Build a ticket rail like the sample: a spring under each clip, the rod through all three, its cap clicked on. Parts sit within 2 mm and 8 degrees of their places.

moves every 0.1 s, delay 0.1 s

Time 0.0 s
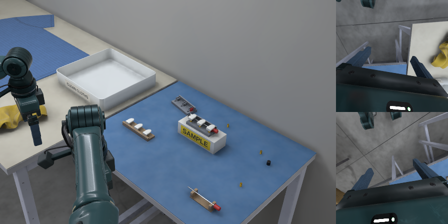C536 R463675403500600499453500588110e474631330 L407686477500600499452500588110e337655470

hold
B503501501
B510502504
B519504508
B529507512
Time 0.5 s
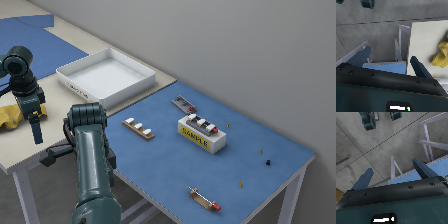C536 R465675405500600500452500588110e475631331 L408686479500600500451500587110e337655471

B538509515
B545511518
B552513521
B557515524
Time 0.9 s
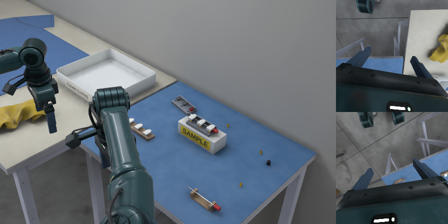C536 R475675421500600500448500585110e488631346 L415686492500600500447500585110e343655480

B562516526
B564516526
B566517527
B566517527
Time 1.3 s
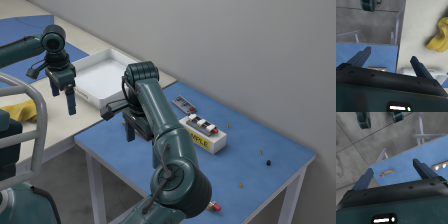C536 R489675448500600499441500581110e507631373 L423686514500600499441500581110e353655496

B565517527
B562516526
B559515524
B553513522
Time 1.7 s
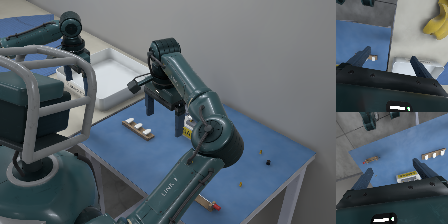C536 R501676477500600499435500576110e525631404 L430686537500600499434501575110e362655513

B546511519
B538509516
B530507512
B521505509
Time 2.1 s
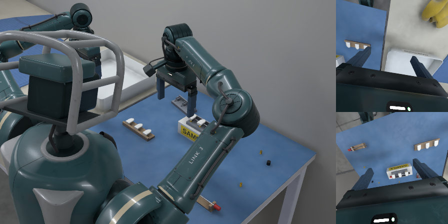C536 R508676497500600499431501572110e537631427 L434686553500600499430501572110e367655527

B512503505
hold
hold
hold
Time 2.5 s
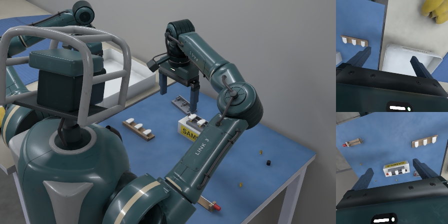C536 R509676501500600499430500571110e540631434 L435686557500600499429501571110e369655531

hold
hold
R505500493 L509503501500501500460
R511501484501500499500 L520507503501501499460e512493506
R520502473502500498500 L535512504502502498460e521492511
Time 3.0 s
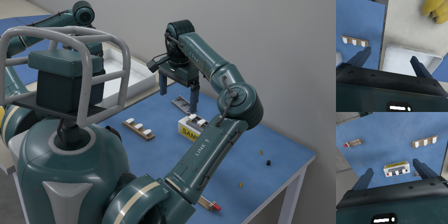C536 R509676500500600499430501571110e541631433 L436687557500600499430501571108e369654531

R526502464503500498500 L547517506502503498460e531487514
R531503457503500497500 L556520507502504497460e540481514
R534503453502500497500 L560521507502504497460e545487515
R534503452502500497500 L561521508503504496460
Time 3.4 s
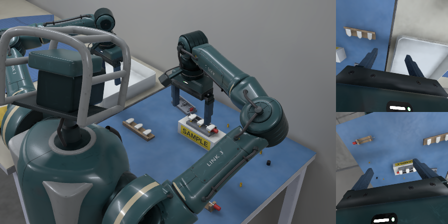C536 R520677486504600504430500571110e552631417 L455694560503600502433500574071e382648536

R534503452503500497500 L562522508503504496467
R535503452503500497500e516512442 L562521508503504496500
R534503452502500497500 L561521507503504496500
R532502455502500497500 L560521508503504496500
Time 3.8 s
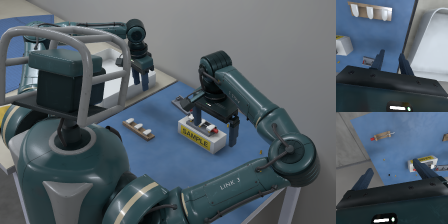C536 R535678465508599509430499571110e561636392 L481703563507600505437500578035e405646541

R528502460502500497500 L560520508503504497500
R521502470501500498500 L558520508503504497500e554509495
R514501481500500499500 L552518507502504497500
R507500492500500499500 L538515506502502497500
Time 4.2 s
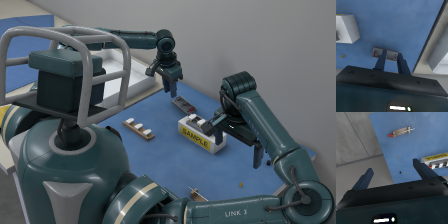C536 R547679447512599512430499571110e564644372 L506712566511599508442500581029e429649541

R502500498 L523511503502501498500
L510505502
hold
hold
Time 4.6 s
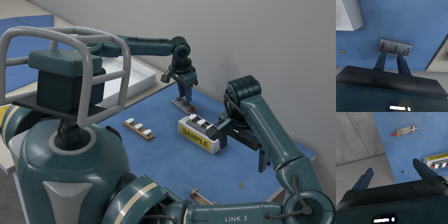C536 R549679445512598512430500571110e564645369 L518717568513599510444500583029e440653539

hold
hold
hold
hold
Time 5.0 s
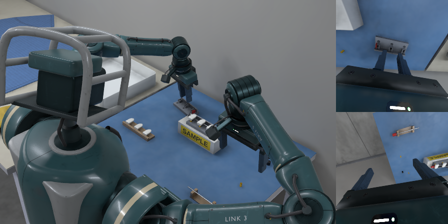C536 R549679445512598512430500571110e564645370 L518717568514599510444500583029e440653539

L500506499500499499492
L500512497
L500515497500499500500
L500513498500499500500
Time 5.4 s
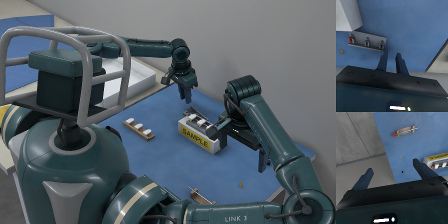C536 R548679445512598512430500571110e564645370 L518719568515598510443500582021e439654540

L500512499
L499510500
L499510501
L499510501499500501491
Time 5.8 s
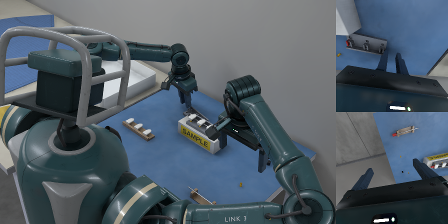C536 R548679445512598512430500571110e564645370 L518723567516598511442500582021e439656540

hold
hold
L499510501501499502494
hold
